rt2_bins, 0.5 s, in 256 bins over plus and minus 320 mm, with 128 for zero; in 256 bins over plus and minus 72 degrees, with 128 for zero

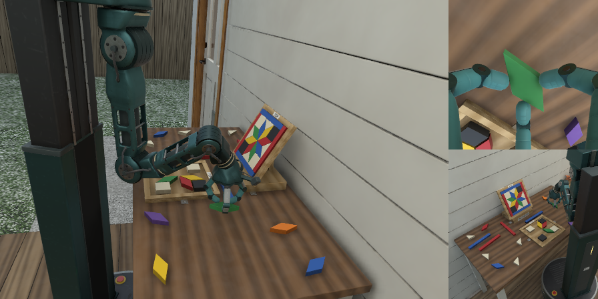R 373 6 878, 1 -2 -100, -78 -63 0, 38, tips 0 -27 136, 25 14 137, -23 13 136. Base. Camera 420 -783 1431, -7 91 -42, 99 12 9

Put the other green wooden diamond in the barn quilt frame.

0 90 174 126 128 129 194 215 128 128 128 128 128 128 128 128 128 128 128 128
